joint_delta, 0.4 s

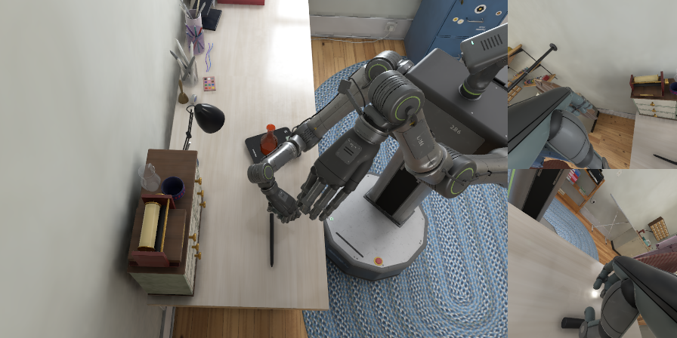R joints 21 19 95 63 -106 -94, 560 -235 52, 22 12 -97, -40 92 3, 23, tips 20 27 128, 20 84 130, 7 52 89, -12 48 79, -25 46 71. L joints 118 4 40 12 -117 29, 708 -61 777, 0 0 -100, -100 0 0, 114, tips 18 13 147, 25 -124 148, 5 -124 149, -15 -125 145, -33 -123 122. Torso joints 738. Camera 1110 103 1549, -36 -33 -87, -72 69 3

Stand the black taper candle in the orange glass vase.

R670426231355468377498t500501500i500496500m500501500r500500500l500500500 L500500501500499501500
